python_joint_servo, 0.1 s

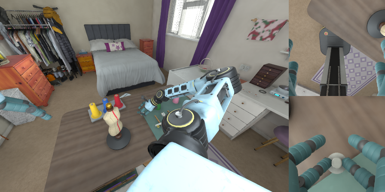R joints 64 114 -104 111 136 -20 23, 365 -481 76, 60 23 -77, 36 -93 0, 29, tips 19 -22 131, 19 23 131, -19 15 130, -19 -15 130. L joints 129 6 -100 71 -52 97 -26, 451 -14 405, 0 0 -100, 0 -100 0, 112, tips 19 66 131, 19 -66 131, -19 -66 131, -19 66 131. Torso joints 785. Base. Head -60 39. Camera 105 -66 626, 38 -67 -64, -87 -50 1
right.servo_j([1.120, 1.987, -1.812, 1.935, 2.377, -0.356, 0.403])
right.gripper.move(0.029)
right.move_thumb(0.019, -0.022, 0.131)
right.move_index(0.019, 0.023, 0.131)
right.move_middle(-0.019, 0.015, 0.130)
right.move_ring(-0.019, -0.015, 0.130)
left.servo_j([2.245, 0.105, -1.749, 1.242, -0.915, 1.701, -0.452])
left.gripper.move(0.112)
left.move_thumb(0.019, 0.066, 0.131)
left.move_index(0.019, -0.066, 0.131)
left.move_middle(-0.019, -0.066, 0.131)
left.move_ring(-0.019, 0.066, 0.131)
torso.move(0.785)
base.move(0.000, 0.000, 0.000)
head.move(-1.051, 0.689)

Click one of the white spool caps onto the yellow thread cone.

right.servo_j([0.978, 1.860, -1.551, 1.916, 2.215, -0.404, 0.655])
right.move_middle(-0.019, -0.002, 0.123)
right.move_ring(-0.019, 0.002, 0.123)
left.servo_j([2.244, 0.102, -1.749, 1.239, -0.915, 1.702, -0.452])
head.move(-1.050, 0.690)
